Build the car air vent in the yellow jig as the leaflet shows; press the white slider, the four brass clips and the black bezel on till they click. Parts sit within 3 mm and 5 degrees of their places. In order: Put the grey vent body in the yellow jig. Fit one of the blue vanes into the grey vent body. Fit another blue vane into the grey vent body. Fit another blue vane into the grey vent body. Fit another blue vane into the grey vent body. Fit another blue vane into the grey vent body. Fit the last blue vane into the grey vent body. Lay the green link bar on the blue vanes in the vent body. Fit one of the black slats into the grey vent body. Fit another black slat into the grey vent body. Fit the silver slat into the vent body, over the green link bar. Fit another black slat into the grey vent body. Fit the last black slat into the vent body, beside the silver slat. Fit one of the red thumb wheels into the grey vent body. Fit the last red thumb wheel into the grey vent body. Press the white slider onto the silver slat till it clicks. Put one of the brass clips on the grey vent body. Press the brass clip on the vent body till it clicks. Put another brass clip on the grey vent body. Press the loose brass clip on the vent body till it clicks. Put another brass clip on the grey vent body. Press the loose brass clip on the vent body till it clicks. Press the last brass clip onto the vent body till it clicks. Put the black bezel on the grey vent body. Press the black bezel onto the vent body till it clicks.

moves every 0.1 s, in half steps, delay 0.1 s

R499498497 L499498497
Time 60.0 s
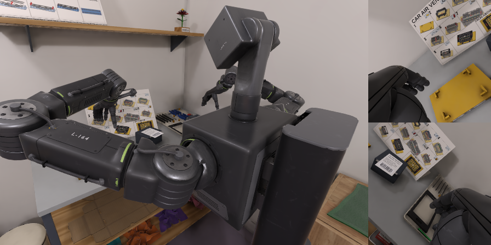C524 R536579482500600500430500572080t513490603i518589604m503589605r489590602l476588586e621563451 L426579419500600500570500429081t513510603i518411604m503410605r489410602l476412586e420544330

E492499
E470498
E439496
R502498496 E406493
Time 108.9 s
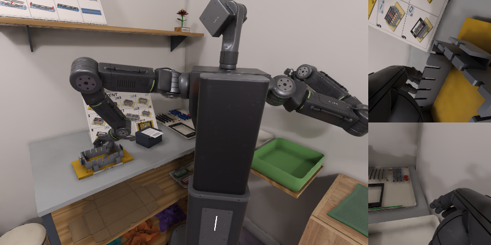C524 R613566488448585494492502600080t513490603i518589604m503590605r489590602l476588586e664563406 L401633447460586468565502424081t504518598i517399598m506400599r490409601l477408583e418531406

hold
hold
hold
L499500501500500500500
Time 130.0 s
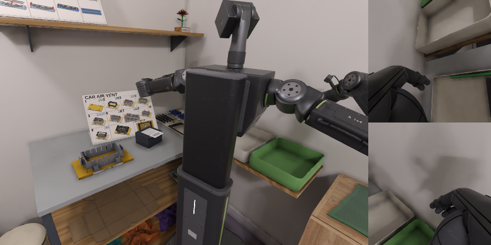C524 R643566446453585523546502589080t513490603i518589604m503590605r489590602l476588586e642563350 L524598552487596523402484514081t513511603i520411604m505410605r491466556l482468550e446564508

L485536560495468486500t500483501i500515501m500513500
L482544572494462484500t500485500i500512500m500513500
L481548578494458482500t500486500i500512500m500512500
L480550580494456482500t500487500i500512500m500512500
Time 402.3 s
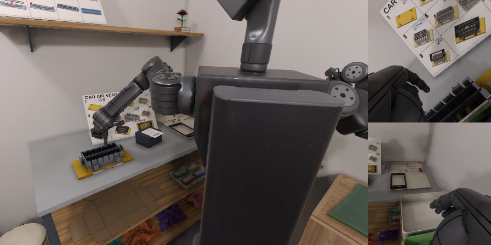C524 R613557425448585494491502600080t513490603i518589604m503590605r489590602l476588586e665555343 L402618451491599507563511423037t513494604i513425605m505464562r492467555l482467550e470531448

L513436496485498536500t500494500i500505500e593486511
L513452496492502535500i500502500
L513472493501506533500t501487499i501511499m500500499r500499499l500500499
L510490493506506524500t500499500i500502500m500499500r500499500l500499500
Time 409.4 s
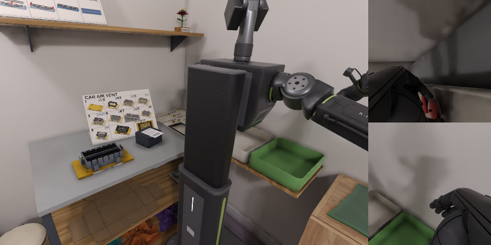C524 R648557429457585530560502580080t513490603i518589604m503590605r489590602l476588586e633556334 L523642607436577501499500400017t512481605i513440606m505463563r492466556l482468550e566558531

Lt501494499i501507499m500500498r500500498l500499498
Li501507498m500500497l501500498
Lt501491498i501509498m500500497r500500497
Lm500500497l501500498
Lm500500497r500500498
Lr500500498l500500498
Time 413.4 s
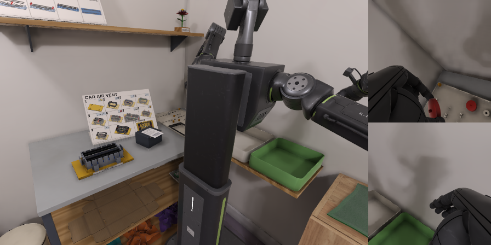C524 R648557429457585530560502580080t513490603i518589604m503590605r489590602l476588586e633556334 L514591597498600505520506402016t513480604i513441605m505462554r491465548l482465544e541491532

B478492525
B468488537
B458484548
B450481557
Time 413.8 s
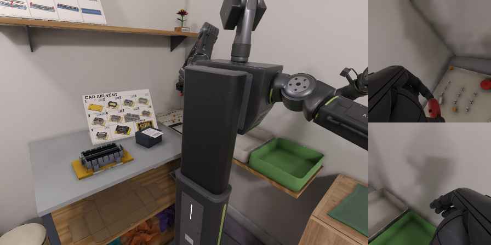C524 R642557428455585526552502585080t513490603i518589604m503590605r489590602l476588586e634556332 L494591583497600505528506404016t513480604i513441605m505462554r491465548l482465544e529490523

B445478564
B442476568
B441476569
B442477567
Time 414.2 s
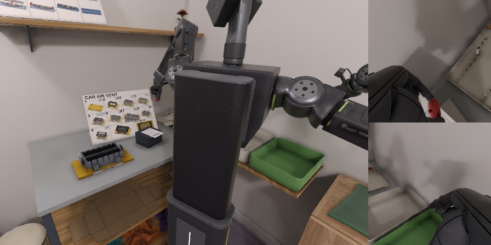C524 R629557423451585517535502594080t513490603i518589604m503590605r489590602l476588586e640556327 L452591546496600504547506412016t513480604i513441605m505462554r491465548l482465544e501491495

B446478563
B451481557
B459484548
B468488537
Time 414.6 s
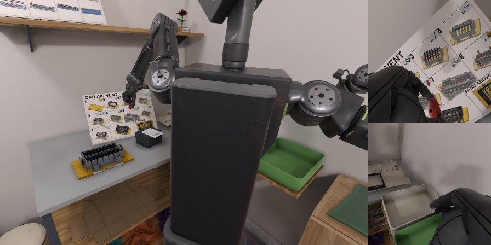C524 R617557415448585507517502599080t513490603i518589604m503590605r489590602l476588586e647555324 L421591504496600504562506422016t513480604i513441605m505462554r491465548l482465544e477491462

B479492524
B490497511
hold
hold
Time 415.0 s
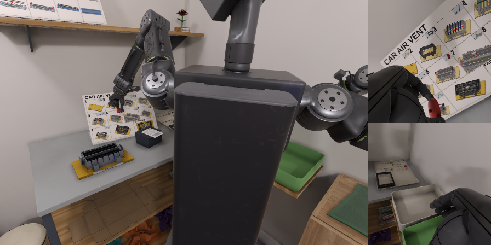C524 R614557412448585504511502599080t513490603i518589604m503590605r489590602l476588586e649555323 L413590489495600504567506426016t513480604i513441605m505462554r491465548l482465544e470491447

hold
hold
hold
Lt500492498
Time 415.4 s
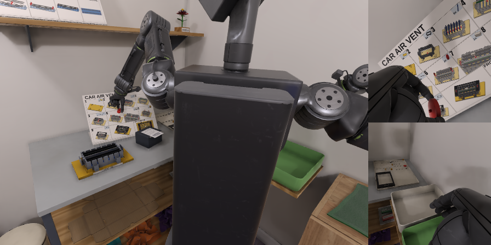C524 R614557413448585504511502599080t513490603i518589604m503590605r489590602l476588586e649556323 L413591490495600503567506426016t513480604i513441605m505462554r491465548l482465544e470491447

hold
hold
L499512484507500490500
L500526468513502478500
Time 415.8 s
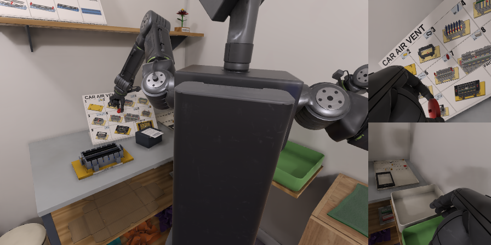C524 R614557413448585504511502599080t513490603i518589604m503590605r489590602l476588586e649556323 L413591490495600504567506426016t512480604i513441605m505462554r491465548l482465544e470491447

L499538453520502468500
L499544450524502463500
L500546448523502460500
L503548451523502460500e373524444
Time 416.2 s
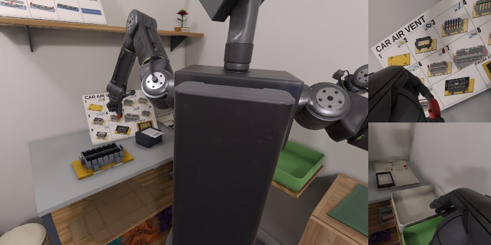C524 R614557413448585504511502599080t513490603i518589604m503590605r489590602l476588586e649556323 L414597483513598515567502426016t512480604i513441605m505462554r491465548l482465544e457491444

L505550452525502461500
L505552452525502461500
L505556452528504464500
L504560449530504465500
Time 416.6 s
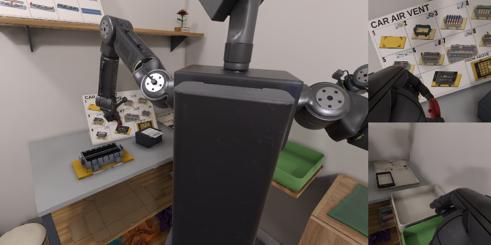C524 R614557413448585504511502599080t513490603i518589604m503590605r489590602l476588586e649556323 L415605476535590528566498425016t512480604i513441605m505462554r491465548l482465544e437496435

L504562449532502466500
L503562451532502466500
L504560453529502469500
L505558455525502476500
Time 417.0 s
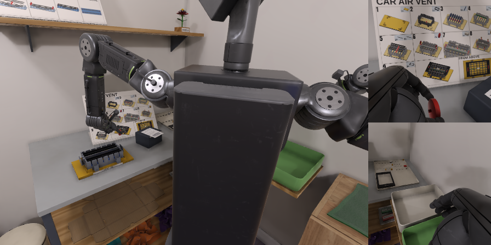C524 R614557413448585504511502599080t513490603i518589604m503590605r489590602l476588586e649555323 L416616468552575542564499423016t512480604i513441605m505462554r491465548l482465544e421510427

L507550456516500484500
L506540460509500491500
L504524473
L503512485
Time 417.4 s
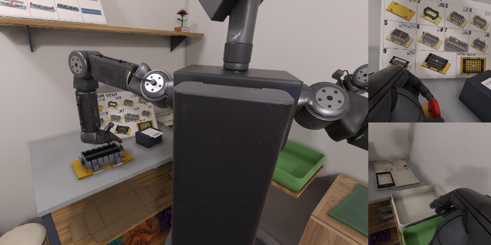C524 R614557413448585504511502599080t513490603i518589604m503590605r489590602l476588586e649555323 L418624461559565548563500423016t512480604i513441605m505462554r491465548l482465544e413525420

hold
hold
hold
L501502498497498505500
L502506497494496508500
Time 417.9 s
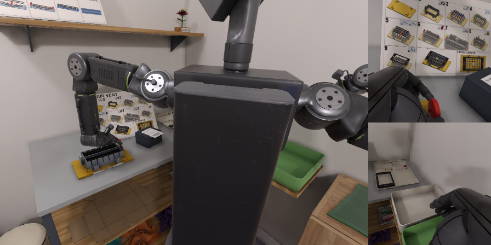C524 R614557413448585504511502599080t513490603i518589604m503590605r489590602l476588586e649555323 L418625461559565548564500423016t512480604i513441605m505462554r491465548l482465544e413525419

L502514497494496508500
L502520497
L500524497
L498524499
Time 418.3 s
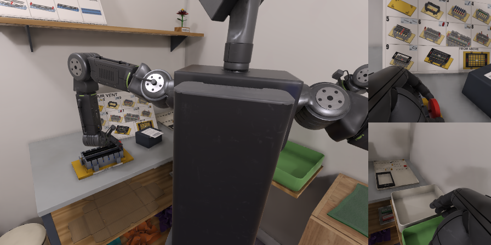C524 R614557413448585504511502599080t513490603i518589604m503590605r489590602l476588586e649555323 L418627461555569547565500424016t512480604i513441605m505462554r491465548l482465544e412527419

L500516497
hold
L501502498
hold
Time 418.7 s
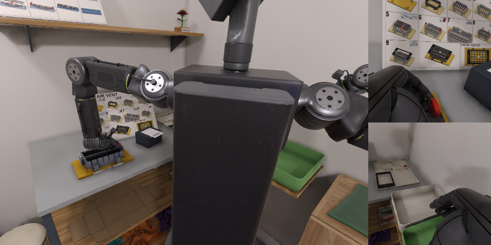C524 R614557413448585504511502599080t513490603i518589604m503590605r489590602l476588586e649555323 L418630460555569547565500424016t513480604i513441605m505462554r491465548l482465544e412529418

hold
Lt500496499i500504499
Lt499500500i499500500
Lt500501500i500499500
Lt500502500i500498500
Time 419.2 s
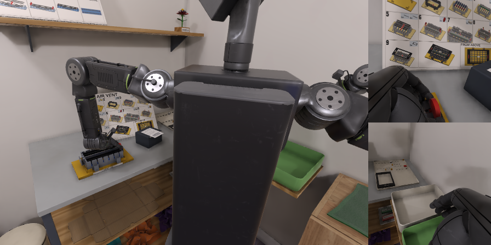C524 R614557413448585504511502599080t513490603i518589604m503590605r489590602l476588586e649555323 L418630460555569547565500424017t513481604i513440605m505462554r491465548l482465544e412529418

Lt500502500i501498500
Lt499503500i500497500
Lt499504500i500496500
Lt500504500i500495500
Lt500503500i500497500
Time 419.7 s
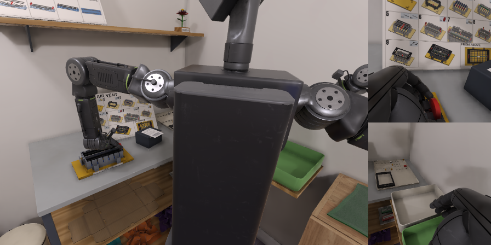C524 R614557413448585504511502599080t513490603i518589604m503590605r489590602l476588586e649555323 L418630460555569547565500424023t513485604i513436605m505462554r491465548l482465544e412529418

Lt500501500i500499500m500501503r500500501l500501502
Lm500501506r500503503l501502503
Lm500501506r500501505l500501504
L500490497m500500505r500501504
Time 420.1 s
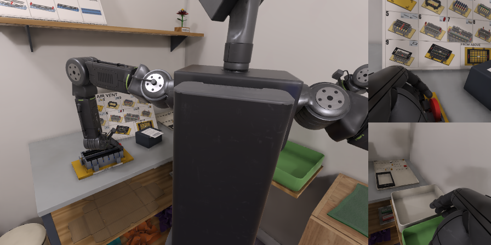C524 R614557413448585504511502599080t513490603i518589604m503590605r489590602l476588586e649555323 L418630460555569547565500424025t513486604i513434605m505463557r491465549l482466545e412529418

L498474496r500500503l500500503
L491464489m500500502
L482460477r500500502l501500502
L478466469
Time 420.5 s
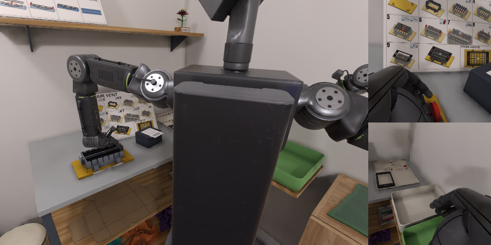C524 R614557413448585504511502599080t513490603i518589604m503590605r489590602l476588586e649555323 L417626459555569547565500424025t513486604i513434605m505464562r491466554l482467549e413524420

L475472470l500500501
L480480476r500500501
hold
hold
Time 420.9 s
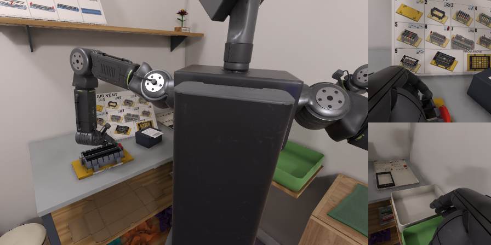C524 R614557413448585504511502599080t513490603i518589604m503590605r489590602l476588586e649555323 L413622455555569547565500424025t513486604i513434605m505464562r491466555l482467550e414522421

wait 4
L501500498
hold
hold
L513512495
L524524490
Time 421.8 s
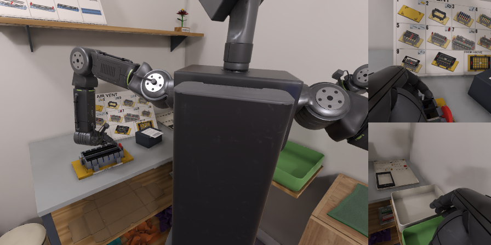C524 R614557413448585504511502599080t513490603i518589604m503590605r489590602l476588586e649555323 L413622455555569547565500424025t513486604i513434605m505464562r491466556l482467550e415522421

L533534489
L533534492
L527526497
L522518503
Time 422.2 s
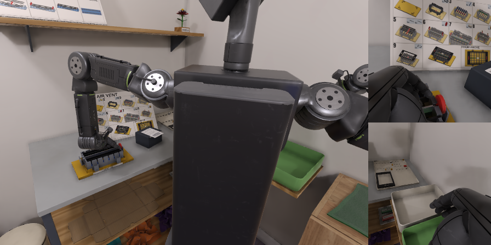C524 R614557413448585504511502599080t513490603i518589604m503590605r489590602l476588586e649555323 L418626453555569547565500424025t513486604i513434605m505464562r491466556l482467550e413526419

L515510506
L511504505
L507500505
L503498502i500501500
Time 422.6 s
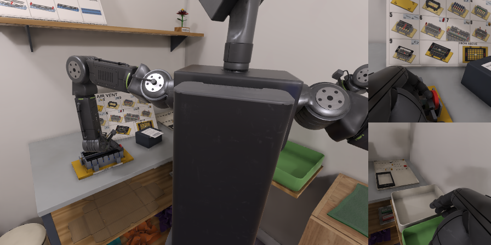C524 R614557413448585504511502599080t513490603i518589604m503590605r489590602l476588586e649555323 L420629454555569547565500424025t513486604i513434605m505464562r491466556l482467550e412528418

L498496499
L491492496
L481482496
L470470498
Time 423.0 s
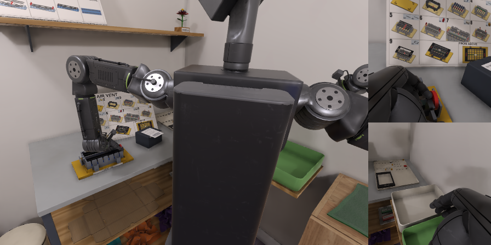C524 R614557413448585504511502599080t513490603i518589604m503590605r489590602l476588586e649555323 L420628454555569547565500424024t513486604i512435605m505464562r491466556l482467550e412527419

L464464502
L465464505
L477474505
L489486502
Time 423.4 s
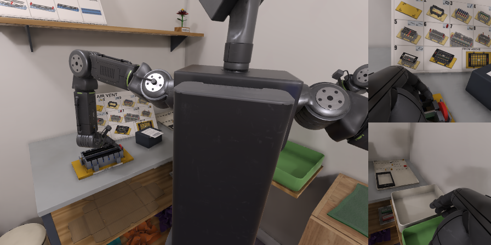C524 R614557413448585504511502599080t513490603i518589604m503590605r489590602l476588586e649555323 L415623454555569547565500424024t513486604i513435605m505464562r491466556l482467550e414523421

hold
hold
hold
L506480512t500501500i500499500e506480502
L510464527499500502500
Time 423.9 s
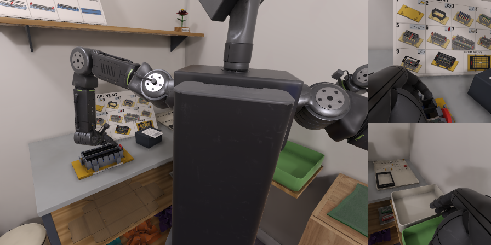C524 R614557413448585504511502599080t513490603i518589604m503590605r489590602l476588586e649555323 L413622455555569547565500424024t513486604i513435605m505464562r491466556l482467550e415521422

L515454538491500509500
L515454540484500518500
L518458540479500527500
L518460540472502532500
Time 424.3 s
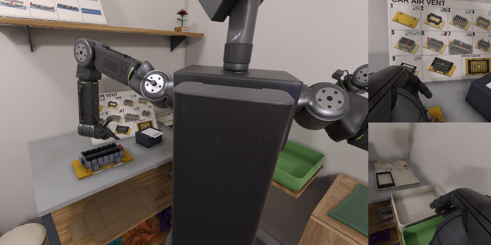C524 R614557413448585504511502599080t513490603i518589604m503590605r489590602l476588586e649556323 L415616460552573544565500424025t513487604i512434605m505464562r491466556l482467550e419513425

L518460540471502534500
L520460541470502535500
L521460539469502537500
L521462539470502535500
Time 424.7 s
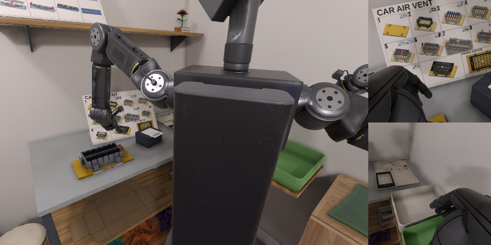C524 R614557413448585504511502599080t513490603i518589604m503590605r489590602l476588586e649556323 L417609467536588531565500424025t513487604i513434605m505464562r491466556l482467550e431501432

L521466537472502532500
L517472532476502527500e598470542
L511482520484500518500e566482525
L504490508e534492512
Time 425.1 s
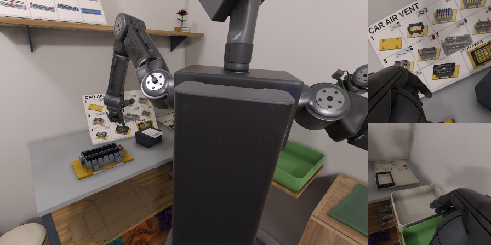C524 R614557413448585504511502599080t513490603i518589604m503590605r489590602l476588586e649555323 L420604473519597515564500423025t513487604i513434605m505464562r491466556l482467550e449493441

L500496500498500503500
hold
hold
hold
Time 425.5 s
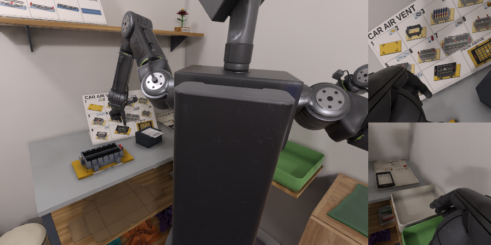C524 R614557413448585504511502599080t513490603i518589604m503590605r489590602l476588586e649556323 L421603474515598512564500423025t513487604i513434605m505464562r491466556l482467550e453492443

B502501497
B510504487
B520509473
B530513459
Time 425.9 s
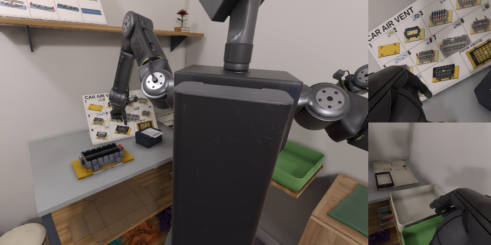C524 R615557413448585505512502599080t513490603i518589604m503590605r489590602l476588586e649556323 L422602477515598512562500422025t513487604i513434605m505464562r491466556l482467550e455492446

B539517448
B547519438
B552520431
B555521428
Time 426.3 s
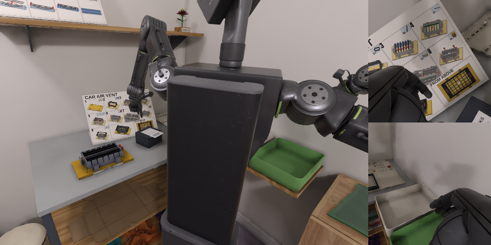C524 R621557417449585513527502596080t513490603i518589604m503590605r489590602l476588586e641556323 L440603509517598510550500413025t513487604i513434605m505464562r491466556l482467550e468492473

B555522427
B553521429
B549519434
B543517443
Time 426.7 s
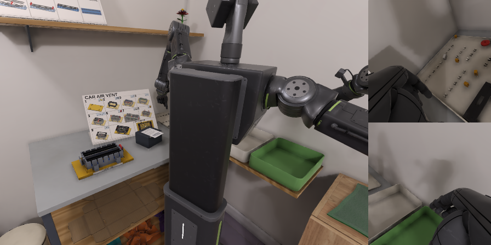C524 R632557421453585523548502588080t513490603i518589604m503590605r489590602l476588586e630556324 L476603551518598505530500405025t513487604i513434605m505464562r491466556l482467550e494492509

B535515453
L499496494 B526511465
B516507479
hold
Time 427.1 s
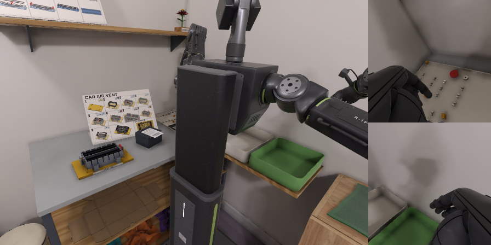C524 R640557422457585530560502580080t513490603i518589604m503590605r489590602l476588586e623556326 L504603573518598503515500401025t513487604i513434605m505464562r491466556l482467550e516492529

hold
hold
hold
hold
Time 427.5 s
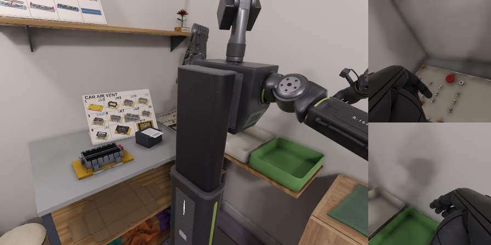C524 R640557421458585531561502579080t513490603i518589604m503590605r489590602l476588586e623556327 L506603574519598503514500401025t513487604i513434605m505464562r491466556l482467550e518492531

hold
hold
hold
L503508514501504512500
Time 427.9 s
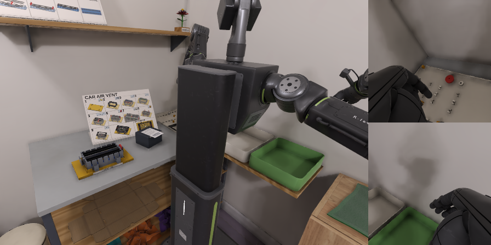C524 R640557422458585531561502579080t513490603i518589604m503590605r489590602l476588586e623556327 L507603575519598503514500401025t513487604i513434605m505464562r491466556l482467550e518492531

L510522533500510526500
L517534549500514536500
L520538557499516542500
L522540558499516544500
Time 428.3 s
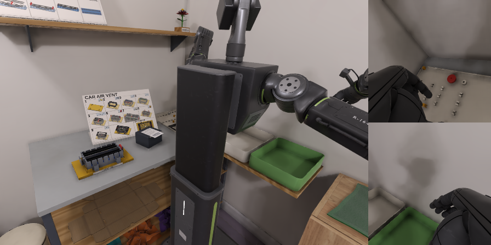C524 R640557421458585531561502579080t513490603i518589604m503590605r489590602l476588586e623556327 L507606579507600502510501400026t513487604i513434605m505464562r491466556l482467550e527497532

L520542557501516544500
L518542555501516544500
L518544557501514544500
L518550561499508546500
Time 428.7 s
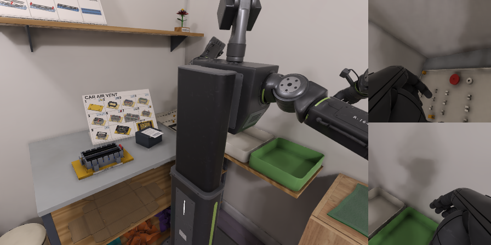C524 R640557421458585531561502579080t513490603i518589604m503590605r489590602l476588586e623556327 L510613589482598502500502400026t513487604i513434605m505464562r491466556l482467550e544510533

L518556567499502546500
L515560571501498546500
L515560571501496546500
L513560569501496544500
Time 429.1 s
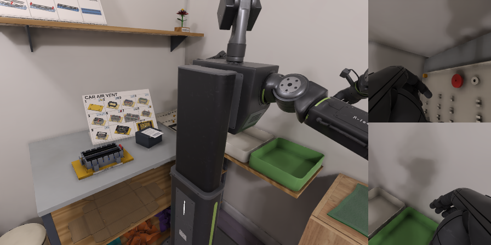C524 R640557421458585531561502579080t513490603i518589604m503590605r489590602l476588586e623556327 L512623602454589501497500400026t513487604i513434605m505464562r491466556l482467550e556535532

L512558563501498538500
L510552553502498526500
L507542543
L502526528
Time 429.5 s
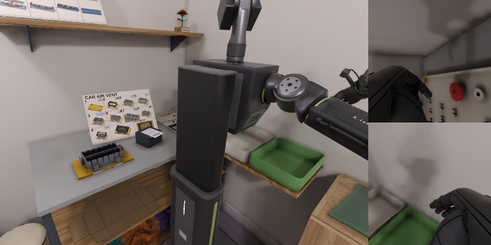C524 R640557421458585531561502579080t513490603i518589604m503590605r489590602l476588586e623556327 L514631612438578500499499400026t513487604i513434605m505464562r491466556l482467550e554549532

hold
hold
hold
hold
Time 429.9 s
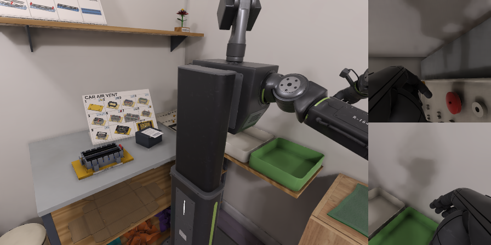C524 R640557421458585531561502579080t513490603i518589604m503590605r489590602l476588586e623556327 L514635615436577500499500400026t513487604i513434605m505464562r491466556l482467550e550554533

hold
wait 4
L510508501
L518520501
L518528501
